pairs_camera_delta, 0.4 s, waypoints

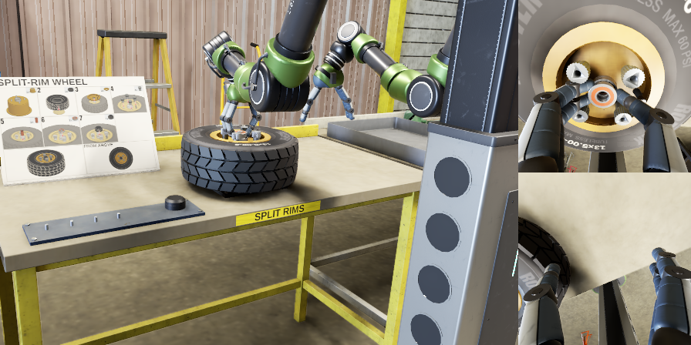R 204 -171 1483, 1 94 34, 98 -8 20, 126, tips 0 -75 146, 12 74 147, -12 74 147. L -51 -111 1383, -5 96 28, 84 -11 52, 27, tips 0 22 144, 12 -22 145, -12 -23 146. Base. Camera 436, 5 -96 -29

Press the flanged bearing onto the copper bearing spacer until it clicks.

R: position x=-1 y=+0 z=+1 thumb thumb_x=+0 thumb_y=+1 thumb_z=+1 index index_x=+0 index_y=+0 index_z=+0 middle middle_x=+0 middle_y=+0 middle_z=+0 | L: position x=-1 y=+3 z=+2 rotation rx=+0.0 ry=+0.4 rz=-0.5 grip=+2 thumb thumb_x=+0 thumb_y=+2 thumb_z=+0 index index_x=+0 index_y=-2 index_z=+0 middle middle_x=+0 middle_y=-2 middle_z=+0 | base forward=+0 left=+0 turn_left=+0.0
